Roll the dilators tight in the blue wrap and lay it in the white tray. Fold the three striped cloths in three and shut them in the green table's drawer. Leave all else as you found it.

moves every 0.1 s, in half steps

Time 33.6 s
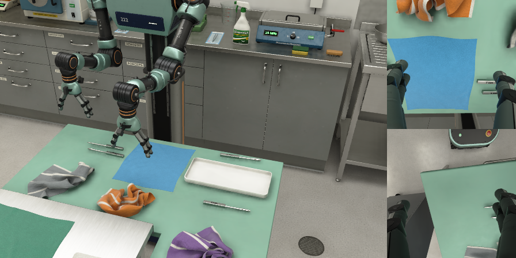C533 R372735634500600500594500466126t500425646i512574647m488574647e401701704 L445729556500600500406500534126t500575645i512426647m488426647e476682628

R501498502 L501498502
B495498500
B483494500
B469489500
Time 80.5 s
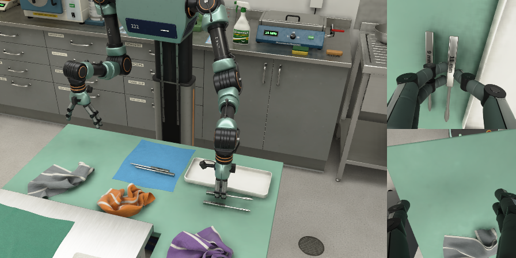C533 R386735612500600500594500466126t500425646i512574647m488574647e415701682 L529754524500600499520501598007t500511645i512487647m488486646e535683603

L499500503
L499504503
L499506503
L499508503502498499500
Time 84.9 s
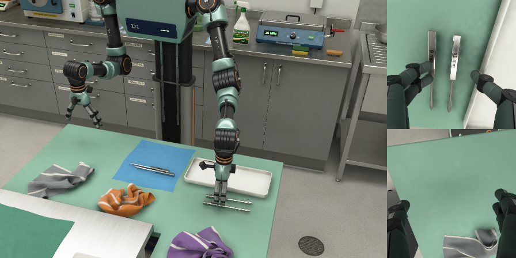C533 R386735612500600500594500466126t500425646i512574647m488574647e415701682 L529753523500600500519500598060t500539645i512462647m488462646e534682601

L497496493
L497496493
L496496495
L496496495
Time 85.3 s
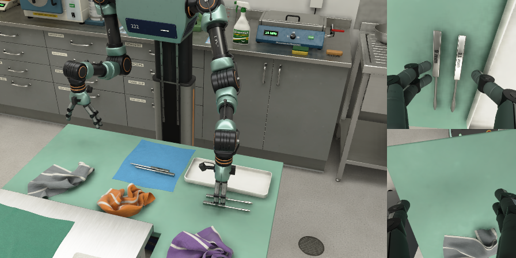C533 R386735612500600500594500466126t500425646i512574647m488574647e415701682 L529753521500600500519500598061t500540645i512461647m488462646e532680599

L499496496
L499498498
hold
hold
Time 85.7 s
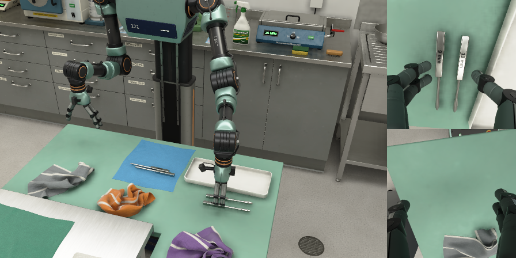C533 R386735612500600500594500466126t500425646i512574647m488574647e415701682 L528753520500600500519500598062t500540645i512461647m488461646e532679598

hold
L499500503
L499502503
L499504503
L499508503
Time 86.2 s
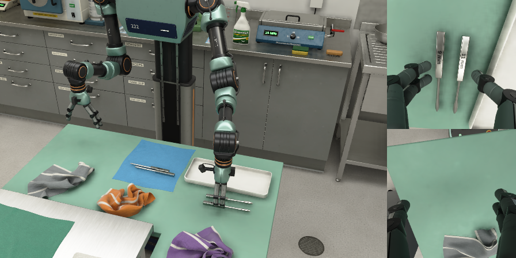C533 R386735612500600500594500466126t500425646i512574647m488574647e415701682 L528754520500600500519500598062t500540645i512461647m488461646e531679598

L499510503500498500500
L499510503
L499510503497498499500
L500510504
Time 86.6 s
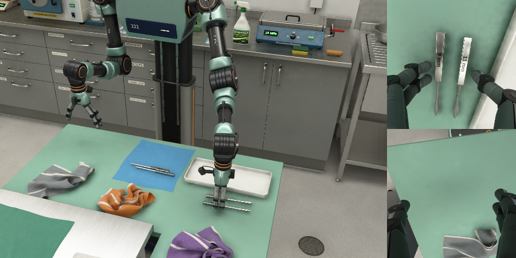C533 R386735612500600500594500466126t500425646i512574647m488574647e415701682 L528757519500600500518500598062t500540645i512461647m488461646e530679597

L500508504500498500500
hold
L499500503
hold
hold
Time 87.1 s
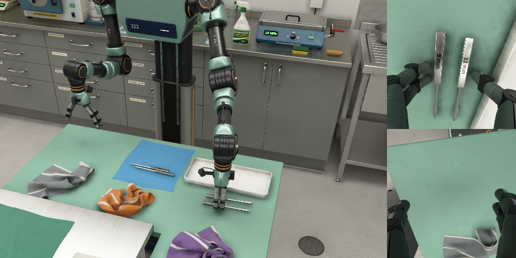C533 R386735612500600500594500466126t500425646i512574647m488574647e415701682 L528758520500600500517500599061t500540645i512461647m488461646e530679597

Lt500496500i500504500m500504500
Lt500495500i500505500m500505500
hold
Lt500495500i500505500m500505500
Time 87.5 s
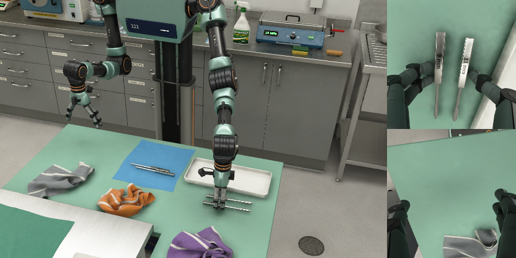C533 R386735612500600500594500466126t500425646i512574647m488574647e415701682 L528758519500600500517500599054t500535645i512464647m488465646e530679597

Lt500495500i500505500m500505500
Li500505500m500505500
Lt500496500i500505500m500505500
Lt500496500i500505500m500505500
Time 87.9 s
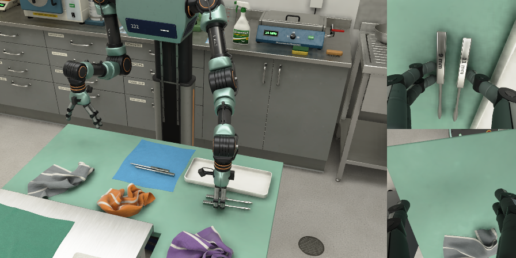C533 R386735612500600500594500466126t500425646i512574647m488574647e415701682 L528758520500600500517500599045t500531645i512469647m488469647e530679597

Lt500496500i500505500m500505500
Lt500496500i500505500m500505500
Lt500496500i500505500m500505500
Lt500496500i500505500m500505500
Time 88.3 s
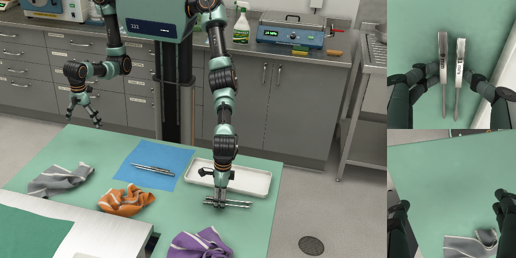C533 R386735612500600500594500466126t500425646i512574647m488574647e415701682 L528758520500600500517500599036t500526645i512473647m488474647e530679597

Lt500496500i500505500m500505500
Lt500496500i500505500m500505500
Lt500495500i500505500m500505500
Li500505500m500505500
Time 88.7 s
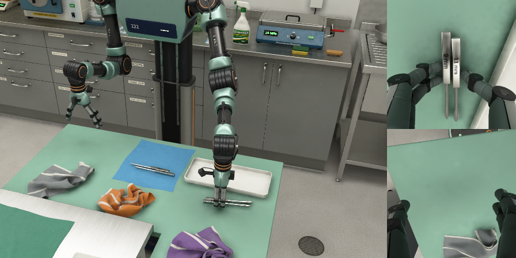C533 R386735612500600500594500466126t500425646i512574647m488574647e415701682 L528758520500600500517500599027t500522645i512478647m488479647e530679597

Lt500495500i500505500m500505500
Lt500498500i500505500m500505500
Lt500496499i500503499m500503499
Lt500488495i500509497m500509497
Lt500479491i500515494m500515494
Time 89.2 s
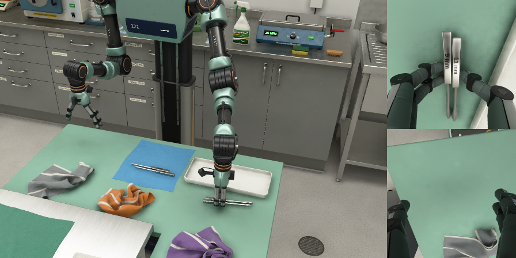C533 R386735612500600500594500466126t500425646i512574647m488574647e415701682 L528758520500600500517500599022t500520645i512481646m488482646e530679597

Lt500477489i500517493m500517493
Lt500477490i500518493m500517493
hold
Lt500478490
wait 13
L500494504
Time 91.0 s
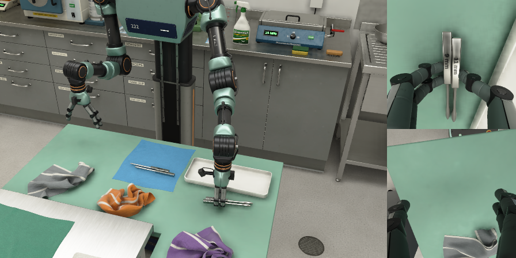C533 R386735612500600500594500466126t500425646i512574647m488574647e415701682 L528758520500600500517500599020t500519645i512481646m488482646e530679597

L500488504
L500476504m500517493
L498466507
L497466510
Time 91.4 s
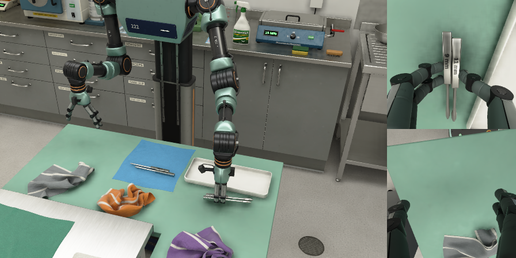C533 R386735612500600500594500466126t500425646i512574647m488574647e415701682 L528754521500600500517500599020t500519645i512481646m488482646e532680599

L498480507
hold
hold
L499498503
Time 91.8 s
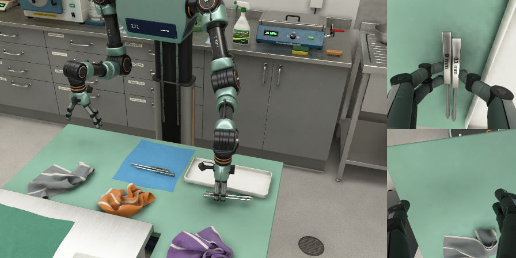C533 R386735612500600500594500466126t500425646i512574647m488574647e415701682 L528753521500600500517500599020t500519645i512481646m488482646e533681600

hold
hold
hold
hold
hold
hold
Lm500518493
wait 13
L500492504
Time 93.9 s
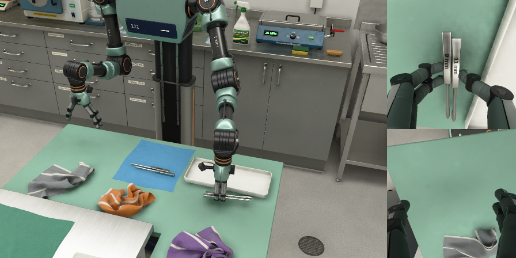C533 R386735612500600500594500466126t500425646i512574647m488574647e415701682 L528753521500600500517500599020t500519645i512481646m488482646e533681600

L498486505
L495478509
L494470511
L495468515
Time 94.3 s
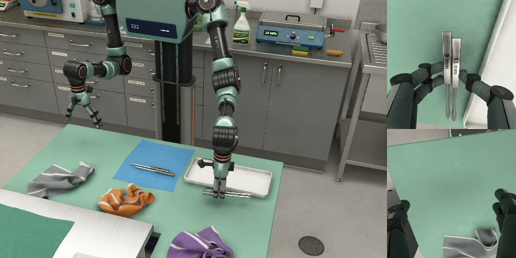C533 R386735612500600500594500466126t500425646i512574647m488574647e415701682 L527749522500600500517500599020t500519645i512481646m488482646e534682602

L494468513
L494468513
L494468513
L496476510
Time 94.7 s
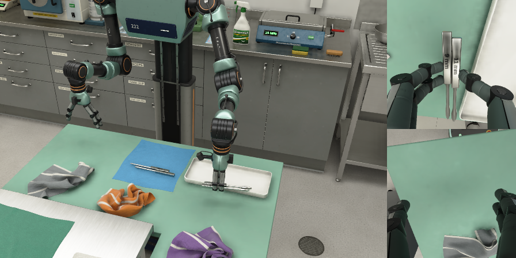C533 R386735612500600500594500466126t500425646i512574647m488574647e415701682 L527744524500600500517500599020t500519645i512481646m488482646e536683604

L497484508
hold
hold
Lt500478491
hold
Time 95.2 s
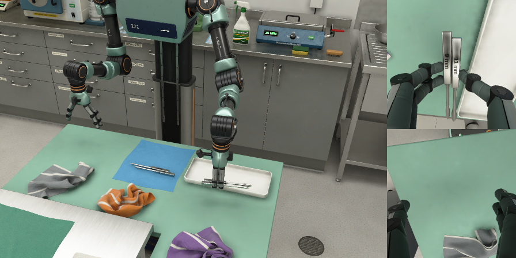C533 R386735612500600500594500466126t500425646i512574647m488574647e415701682 L526742525500600500517500599020t500519645i512481646m488482646e537683604

hold
hold
Lt500478490 B499501498
B499503496
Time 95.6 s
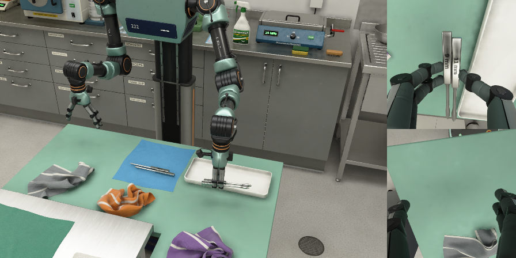C533 R386735612500600500594500466126t500425646i512574647m488574647e415701682 L526742525500600500517500599020t500519645i512481646m488482646e537683604

B498505493
B498506492
B497507490
B497507489
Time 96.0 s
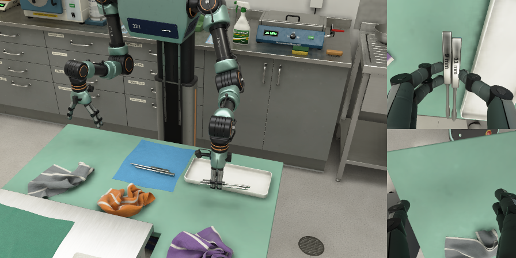C533 R387735614500600500593500464126t500425646i512574647m488574647e418701684 L525742524500600500519500598020t500519645i512481646m488482646e537683603

B496508487
B496509487
B496510486
B496510485
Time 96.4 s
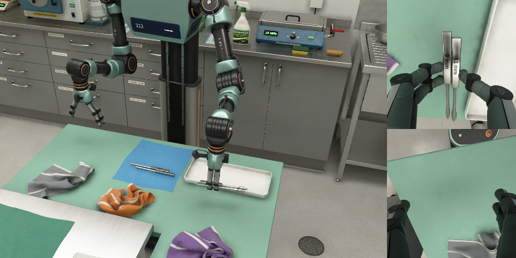C533 R388735617500600500592500461126t500425646i512574647m488574647e422701686 L522742522500600500523500597020t500519645i512481646m488482646e538683600

Li500517494 B495510485
B496509486
B496509486
B496508487
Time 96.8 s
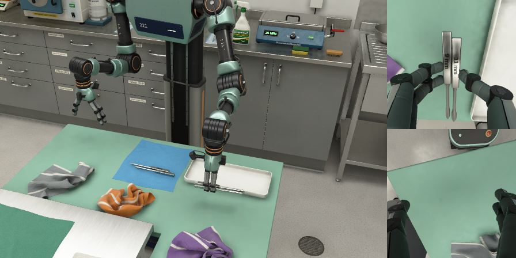C533 R390735622500600500590500456126t500425646i512574647m488574647e426701688 L519742520500600500527500596020t500519645i512481646m488482646e539683598

B497508489
B498507490
B498506491
B498504493
